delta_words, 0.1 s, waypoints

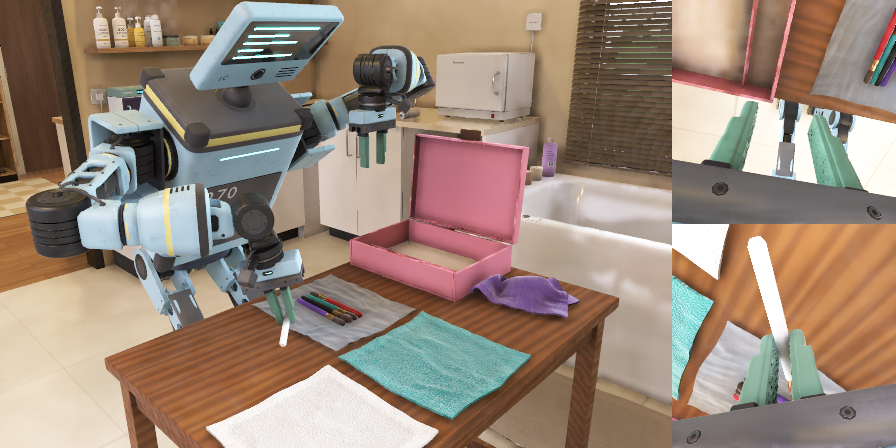R -106 487 942, 22 97 7, -98 22 4, 11. L 80 276 1316, -1 100 1, -72 0 -69, 44. Base. Camera 1287, -1 31 95, 100 3 0

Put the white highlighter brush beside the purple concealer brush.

R right 3 away 13 ccw 4 tipright 1 close 4 L right 0 B500500500
